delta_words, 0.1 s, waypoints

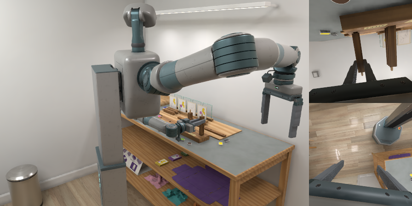R 448 376 885, 0 100 0, -31 0 95, 128. L 303 628 1615, 81 -2 58, -58 0 81, 23. Base. Camera 774, -1 30 96, 100 2 0

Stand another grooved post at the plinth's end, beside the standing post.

R away 1 tipaway 0 L left 2 down 14 away 2 tipnear 1 ccw 1 tipleft 1 close 10 B500500500
